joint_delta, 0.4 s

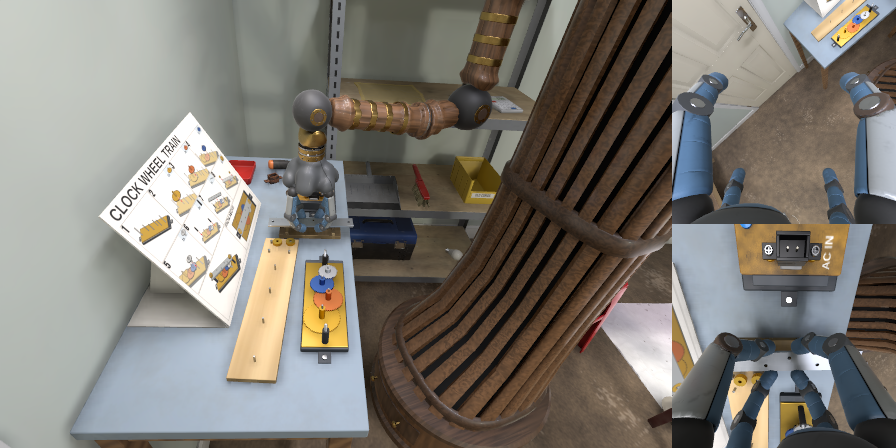R joints 21 -4 -23 103 -1 -99 -115, 511 -212 46, 0 0 -100, -45 89 0, 42, tips 0 -31 178, 30 -2 177, -3 31 177, -31 3 178. L joints 101 50 -46 132 83 -115 86, 427 566 582, 49 -16 -86, -27 -96 2, 195, tips 0 110 179, 110 0 179, 0 -110 179, -110 0 179. Torso joints 575. Camera 720 447 575, -31 -73 -61, -94 35 6

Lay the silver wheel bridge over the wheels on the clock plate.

R478521481565506417627485t500511495i487509494m506488494r516488492 L500500500500500500500500
